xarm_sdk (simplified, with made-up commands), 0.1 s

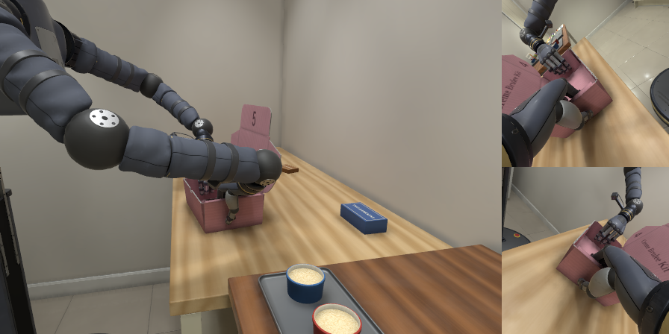R 514 -153 35, -8 24 -97, -31 92 26, 13, tips 16 34 123, 20 63 126, 4 62 125, -12 67 121, -28 58 109. L 473 76 35, 0 -13 -99, -1 99 -13, 2, tips 16 -37 123, 20 -55 126, 6 -54 125, -13 -51 122, -27 -51 110. Base. Camera 410 -903 357, 21 95 -25, 98 -22 0
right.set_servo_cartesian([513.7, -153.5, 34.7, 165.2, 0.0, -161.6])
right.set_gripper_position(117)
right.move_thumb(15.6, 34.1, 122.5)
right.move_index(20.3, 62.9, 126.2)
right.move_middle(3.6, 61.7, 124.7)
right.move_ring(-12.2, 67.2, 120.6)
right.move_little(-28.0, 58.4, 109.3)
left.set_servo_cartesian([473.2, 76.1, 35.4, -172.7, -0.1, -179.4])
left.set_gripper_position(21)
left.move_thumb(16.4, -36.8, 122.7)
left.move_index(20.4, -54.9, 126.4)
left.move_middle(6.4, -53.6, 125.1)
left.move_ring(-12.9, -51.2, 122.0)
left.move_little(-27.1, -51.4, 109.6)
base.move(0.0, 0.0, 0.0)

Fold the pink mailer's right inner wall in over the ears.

right.set_servo_cartesian([514.8, -154.6, 34.5, 165.2, 0.0, -161.7])
right.set_gripper_position(3)
right.move_thumb(17.6, 52.6, 115.5)
right.move_index(20.2, 43.2, 119.3)
right.move_middle(4.2, 55.6, 122.6)
right.move_ring(-12.2, 66.8, 120.6)
right.move_little(-27.9, 57.3, 109.3)
left.set_servo_cartesian([473.2, 78.7, 32.6, -173.0, -0.2, -179.2])
left.set_gripper_position(0)
left.move_thumb(20.3, -74.7, 100.0)
left.move_index(19.2, -24.8, 110.5)
left.move_middle(5.3, -43.3, 119.8)
left.move_ring(-11.7, -45.4, 119.2)
left.move_little(-26.5, -50.8, 109.3)
base.move(0.1, 0.0, 0.0)
